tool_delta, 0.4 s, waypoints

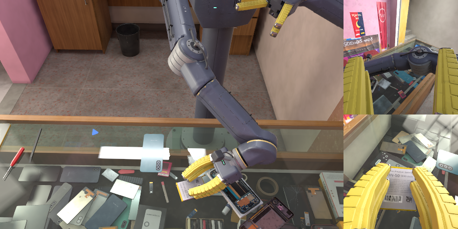R 55 746 394, -83 50 -24, -27 0 96, 36. L 243 387 739, -76 7 -64, -64 -19 74, 110. Camera 798, 0 74 68, 100 0 0

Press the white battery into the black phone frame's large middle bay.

R512496477519500489497
